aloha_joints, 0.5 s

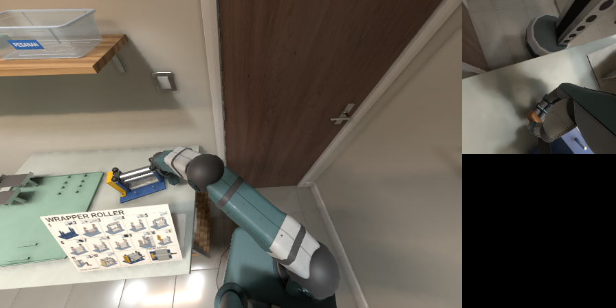R joints -66 64 66 42 -156, 363 601 29, 49 49 -72, -56 -45 -70, 13, tips 16 33 124, 21 61 125, 4 61 126. Torso joints 660. Base. Camera 12 189 803, 59 13 -80, 21 -98 0
[-1.145, 1.114, 1.160, 0.730, -2.724, 0.13, 0.016, 0.033, 0.124, 0.021, 0.061, 0.125, 0.004, 0.061, 0.126, 0.660, 0.000, 0.000, 0.000]

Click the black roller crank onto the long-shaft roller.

[-1.152, 1.112, 1.171, 0.695, -2.708, 0.00, 0.019, 0.054, 0.115, 0.020, 0.046, 0.119, 0.004, 0.053, 0.123, 0.660, 0.000, 0.000, 0.000]
